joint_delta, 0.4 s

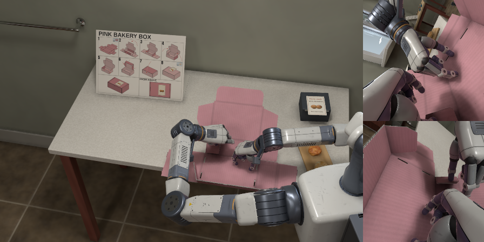R joints 70 0 -90 85 49 -59 38, 484 201 18, -1 -1 -100, 60 80 -1, 30, tips 15 16 124, 15 78 125, 6 44 74, -10 40 66, -21 39 59. L joints 37 51 -29 83 113 -76 -105, 567 267 74, 42 -36 -83, 29 92 -26, 32, tips 16 -15 124, 15 -80 125, 6 -44 75, -10 -40 66, -22 -39 59. Torso joints 641. Camera -699 514 1540, 69 -5 -72, -12 -99 -5

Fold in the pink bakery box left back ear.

R496490494478512499488507t500500500i500513501m500500500r500500500l499500499 L485516551407590464423501t499501499i500500500m500500500r500500500l501500500
